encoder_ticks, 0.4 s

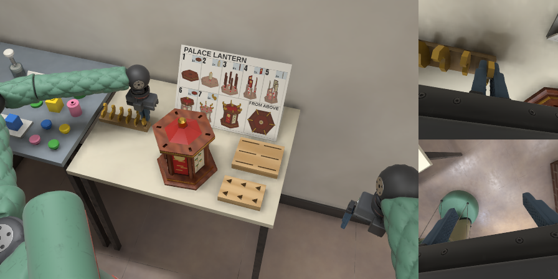R joints 15 112 6 118 119 -97 28, 510 -537 340, 0 0 -100, 0 -100 0, 110. L joints 97 58 -99 106 93 -87 60, 755 336 51, 0 0 -100, 21 -98 0, 8. Torso joints 468. Base. Camera -48 -439 1236, 54 33 -78, 50 -87 -2
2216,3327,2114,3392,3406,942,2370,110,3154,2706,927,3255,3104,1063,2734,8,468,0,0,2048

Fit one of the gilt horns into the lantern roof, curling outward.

2215,3327,2114,3392,3405,943,2370,110,3203,2663,956,3230,3152,1007,2688,0,468,0,0,2048
